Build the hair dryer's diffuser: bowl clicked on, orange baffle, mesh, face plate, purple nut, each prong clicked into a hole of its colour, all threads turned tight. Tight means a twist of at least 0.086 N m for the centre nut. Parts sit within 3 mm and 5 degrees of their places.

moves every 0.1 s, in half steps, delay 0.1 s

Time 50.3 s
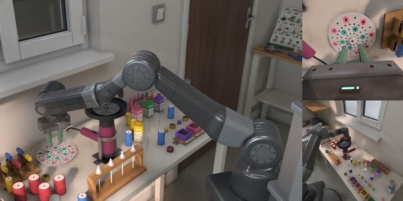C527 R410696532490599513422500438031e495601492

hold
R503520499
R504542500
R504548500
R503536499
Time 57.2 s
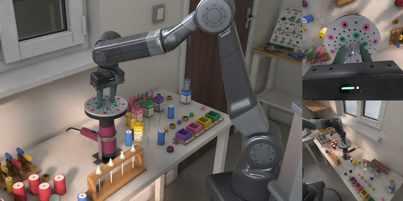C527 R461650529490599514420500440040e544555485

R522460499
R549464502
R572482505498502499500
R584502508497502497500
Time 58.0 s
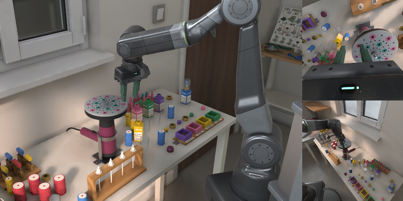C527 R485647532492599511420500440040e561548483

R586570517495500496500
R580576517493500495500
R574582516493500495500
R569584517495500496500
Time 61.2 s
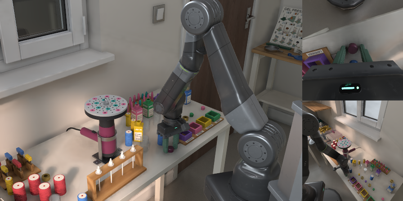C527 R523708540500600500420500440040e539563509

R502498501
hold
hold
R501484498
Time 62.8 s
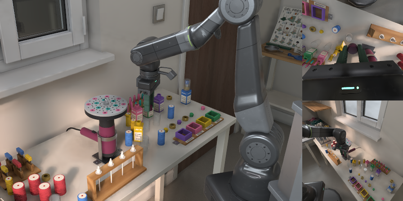C527 R498657536500600500469500405027e561549488

R409440483499462502500
R405450483499462502500
R399458481500462500500
R404470481500462500500
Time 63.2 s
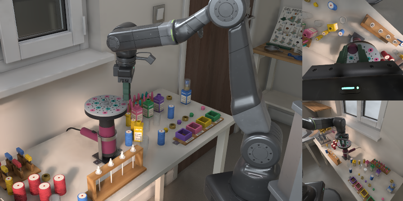C527 R477644532500600500497500400027e553551488

R416480483499464502500
R443492491499474502500
R476506496
R496510498
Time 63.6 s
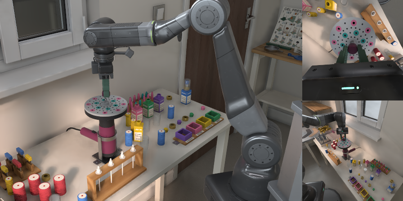C527 R461641529501600500520500402027e541557488

hold
hold
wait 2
R504500500
hold
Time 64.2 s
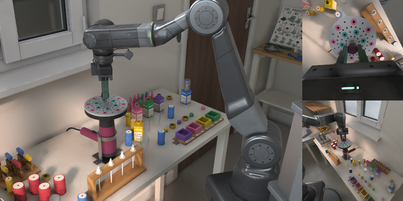C527 R461642529500600500520500402027e540557489

R504498500
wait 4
R503502499
R504504500
R503508499
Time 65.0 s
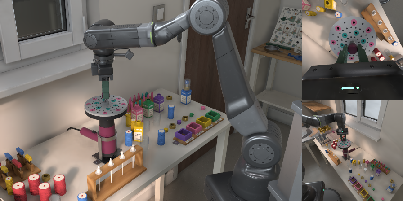C527 R462643529500600500520500402027e540557489

R502508501
R502510501
R503510499
R503506499
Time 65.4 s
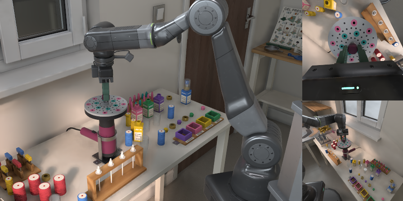C527 R462645529500600500520500402027e540557489

hold
hold
R503500499500546500500
R503498499502592501500
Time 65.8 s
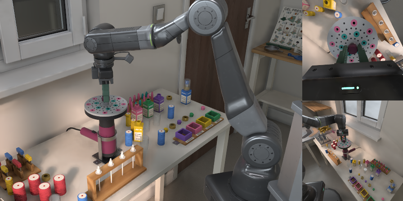C527 R462646529500600500520500402027e540557489

R503498499502608501500
R503498499500610500500
R503498499500612500500
R503498499500612500500
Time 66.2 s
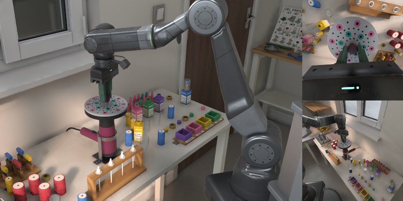C527 R462646529500600500448500415027e540557489

R502498501500610500500
R502498501500610500500
R502498501500612500500
R502498501500612500500
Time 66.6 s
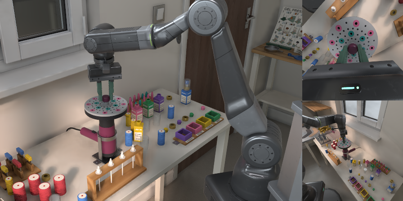C527 R461646529500600500402500482027e540557489

R502498501500612500500
R504498500501612498500
R504498500501610498500
R504498500500610500500
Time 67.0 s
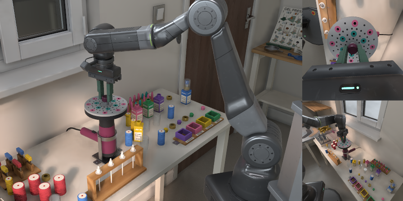C527 R461646529500600500421500561027e540557489

R504498500500612500500
R504498500500604500500
R504498500500564500500
R504498500500524500500
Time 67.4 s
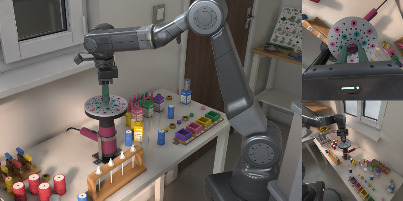C527 R461646529500600500490500600027e540557489

hold
hold
R504498500500498500510
R504498500500498500509
hold
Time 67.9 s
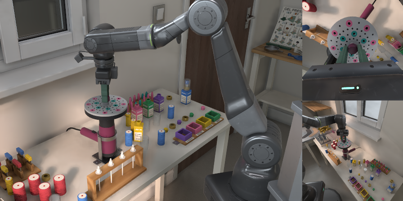C527 R461646529500600500501500600027e540557489

hold
R503500499498492499500
R501500498500454500500
R503500499500412500500
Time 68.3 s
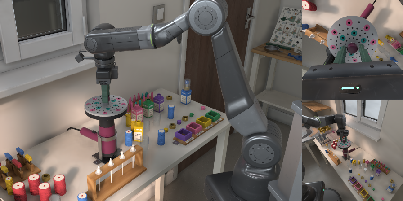C527 R462646529500600500498500600037e540557489

R503498499500394500500
R502498501500390500500
R503498499500390500500
R503498499500390500500
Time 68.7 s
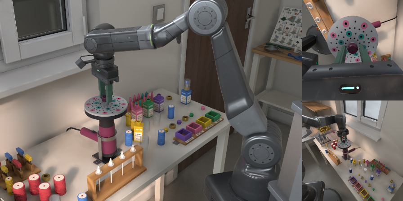C527 R462646529500600500432500573036e540557489

R503498499500390500500
R502498501500390500500
R502500501500390500500
R503500499500390500500
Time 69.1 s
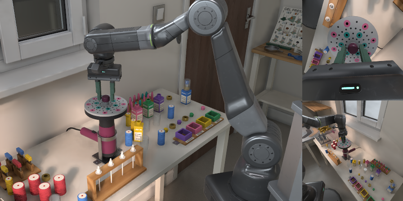C527 R462646529500600500400500500036e540557489

R503498499500390500500
R503498499500392500500
R503498499500392500500
R503498499500390500500
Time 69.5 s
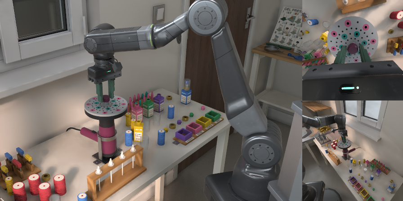C527 R462646529500600500432500427036e540557489

R502498501500390500500
R502498501500390500500
R503500499500390500500
R503500499500390500500
